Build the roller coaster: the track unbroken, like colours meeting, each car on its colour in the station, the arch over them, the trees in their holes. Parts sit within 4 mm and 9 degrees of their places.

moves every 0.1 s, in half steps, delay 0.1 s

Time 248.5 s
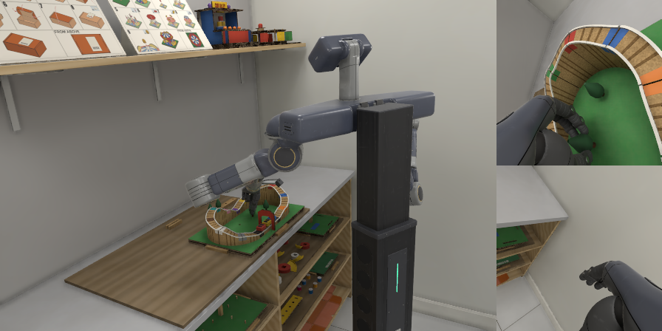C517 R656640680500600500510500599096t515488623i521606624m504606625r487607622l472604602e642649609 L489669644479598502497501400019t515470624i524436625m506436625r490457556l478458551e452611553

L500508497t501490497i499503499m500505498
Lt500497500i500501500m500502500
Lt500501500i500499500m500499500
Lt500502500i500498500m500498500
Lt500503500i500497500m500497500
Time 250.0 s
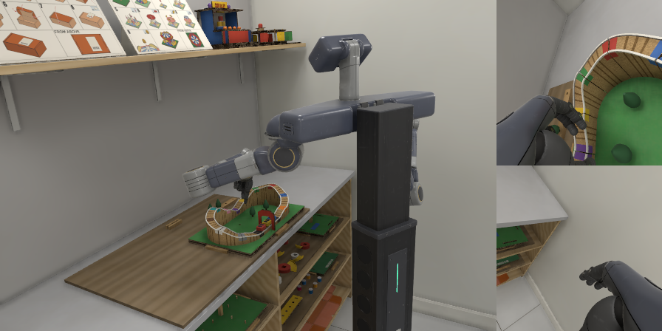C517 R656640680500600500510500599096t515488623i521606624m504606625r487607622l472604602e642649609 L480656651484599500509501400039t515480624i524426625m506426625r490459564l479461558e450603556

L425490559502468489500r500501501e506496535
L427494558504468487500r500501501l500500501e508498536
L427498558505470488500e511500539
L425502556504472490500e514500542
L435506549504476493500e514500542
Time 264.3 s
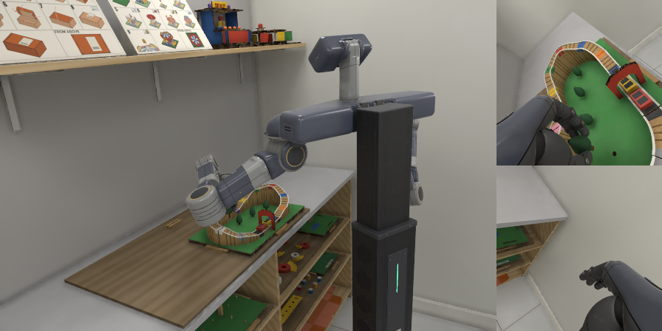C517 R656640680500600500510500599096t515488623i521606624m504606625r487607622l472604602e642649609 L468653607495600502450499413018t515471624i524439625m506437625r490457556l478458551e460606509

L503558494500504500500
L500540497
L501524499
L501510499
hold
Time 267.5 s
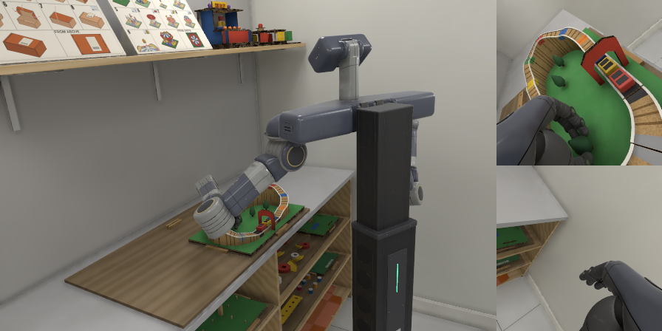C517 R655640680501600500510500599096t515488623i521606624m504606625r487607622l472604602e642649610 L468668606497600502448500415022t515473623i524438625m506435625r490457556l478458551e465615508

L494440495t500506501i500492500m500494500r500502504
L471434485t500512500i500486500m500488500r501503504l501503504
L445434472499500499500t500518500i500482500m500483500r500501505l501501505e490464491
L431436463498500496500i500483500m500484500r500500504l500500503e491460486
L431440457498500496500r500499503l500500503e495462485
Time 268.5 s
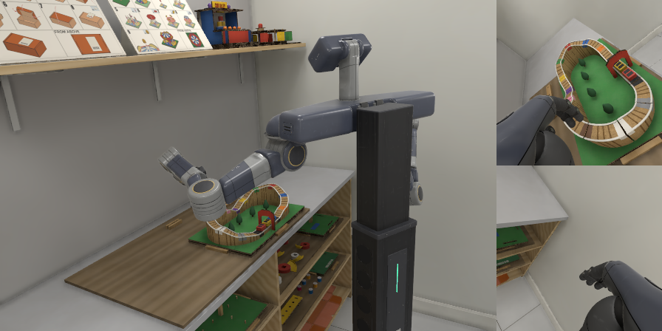C517 R655640680501600500510500599096t515488623i521606624m504606625r487607622l472604602e642649609 L444636588500600501448500415070t515496624i524411625m506411625r490459565l479461559e462598501

L485480475
L494488486
L498496496499500499500
L501500499
hold
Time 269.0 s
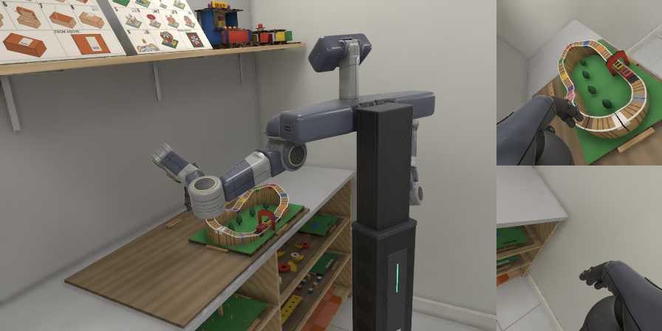C517 R655640680501600500510500599096t515488623i521606624m504606625r487607622l472604602e642649609 L440633584500600500448500415070t515496624i524411625m506411625r490459566l479461559e463596500

hold
hold
hold
L503500500
hold
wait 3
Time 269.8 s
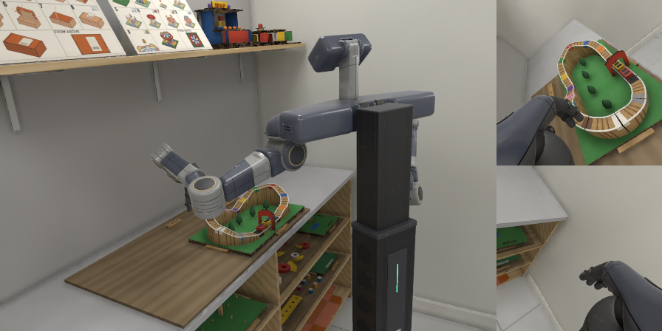C517 R655640680501600500510500599096t515488623i521606624m504606625r487607622l472604602e642649609 L441633584500600500448500415070t515496624i524411625m506411625r490459566l479461559e463596500

hold
hold
hold
hold
hold
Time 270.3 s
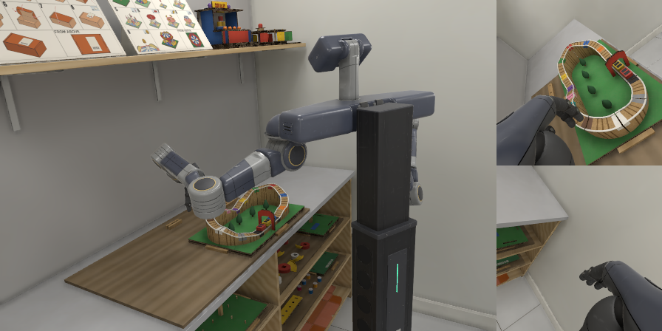C517 R655640680501600500510500599096t515488623i521606624m504606625r487607622l472604602e642649609 L441633584500600500448500415070t515496624i524411625m506411625r490459566l479461559e463596500

done
